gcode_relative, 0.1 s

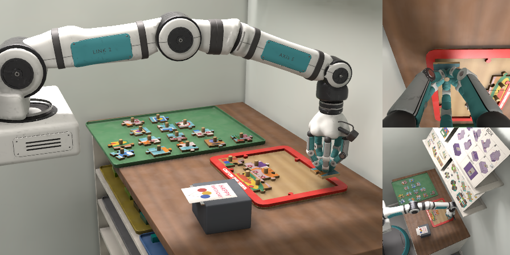R 795 -126 827, 0 0 -100, -59 81 0, 6, tips 0 -10 147, 11 -4 147, 7 10 146, -6 9 147, -10 -3 146. Base. Camera -9 -1255 1423, 33 88 -34, 93 -36 0

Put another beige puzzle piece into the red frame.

G91 G1 X-0.1 Y0.1 Z-4.0 A0.0 B0.0 C0.0 S8.3
M100 (thumb) 0.0 1.0 -1.8
M100 (index) 0.5 -1.0 0.5
M100 (middle) 0.9 0.0 0.0
